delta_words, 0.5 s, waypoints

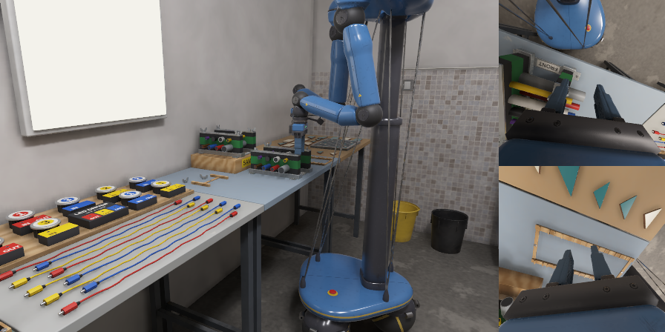R 289 294 2151, 0 100 0, 100 0 0, 34. L 221 316 1597, 0 100 0, -36 0 -93, 49. Base. Camera 456, 0 23 97, 100 1 0

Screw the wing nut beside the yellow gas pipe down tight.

R left 1 away 1 ccw 1 L left 44 down 1 away 36 tipaway 0 close 1 B500500500
